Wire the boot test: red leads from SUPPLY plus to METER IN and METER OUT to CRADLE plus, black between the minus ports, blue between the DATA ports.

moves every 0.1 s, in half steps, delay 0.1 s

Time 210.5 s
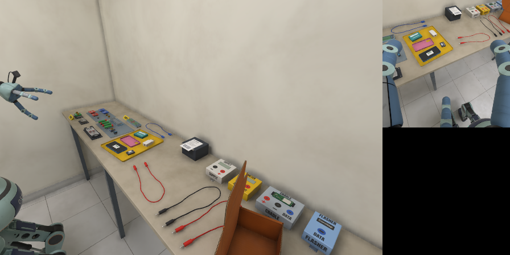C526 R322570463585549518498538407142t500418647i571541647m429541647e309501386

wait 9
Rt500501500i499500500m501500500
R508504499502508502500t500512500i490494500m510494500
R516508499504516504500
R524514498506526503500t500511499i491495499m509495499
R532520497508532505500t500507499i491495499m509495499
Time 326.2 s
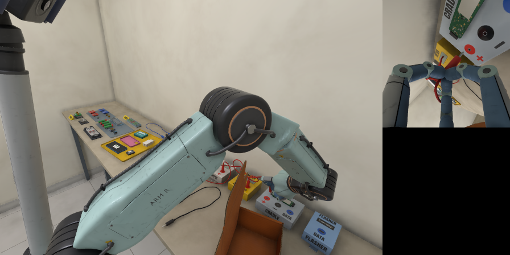C526 R581629390491570571421538452001t500490632i505503630m492506633e521533328

R496514498
R498508498500500502500
hold
hold
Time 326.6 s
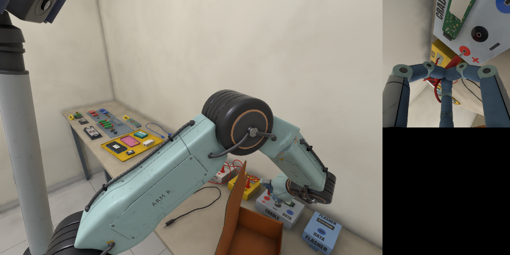C526 R580632389489570570420536452001t500490632i505503630m492506633e522534328

hold
R500502500
R502504498
R502506498
R500506500
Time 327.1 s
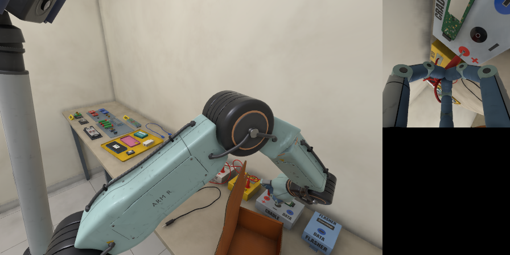C526 R580632389489570570420536452001t500490632i505503630m492506633e522535328

R498506502
R496506504
R496506504
R498506502
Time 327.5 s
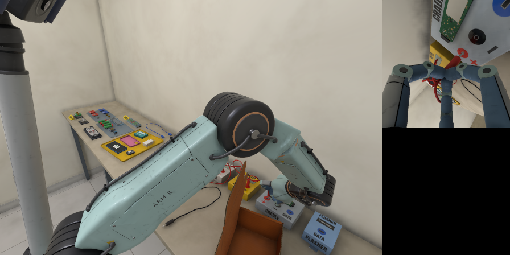C526 R580633389489570570420536452001t500490632i505503630m492506633e523535329

R500506500
R502508498t500505497i497498498m507495495
R500500500t500506496i496497497m508495494
hold
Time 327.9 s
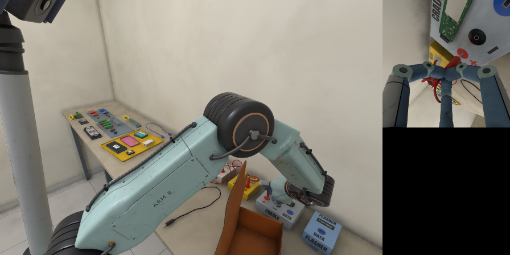C526 R580634390489570570420536452001t500490633i505503630m491505633e523536329

hold
hold
hold
hold
R498500498t500505497i498499499m506496496
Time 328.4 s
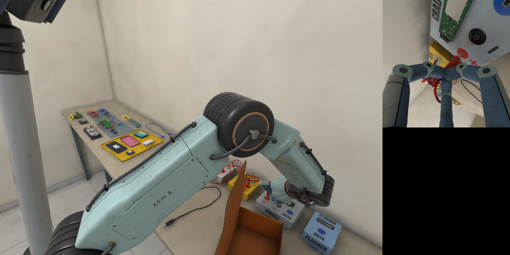C526 R580634390489570570420536452001t500490633i505503630m492505633e523536329

R496500496
hold
hold
hold
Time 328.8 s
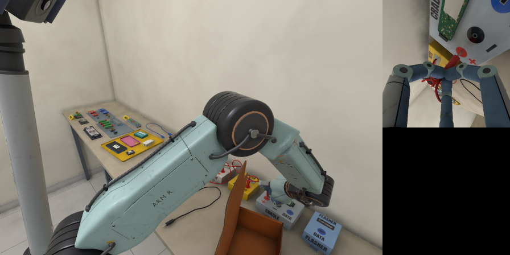C526 R579634389489570570420536452001t500490633i505503630m492506633e522535329

R504506502t500506496i496497497m508495494
R506512502t500507496i495497497m508494494
R504516500t500507495i495497496m509494493
R500520500t500508495i494496496m511494492
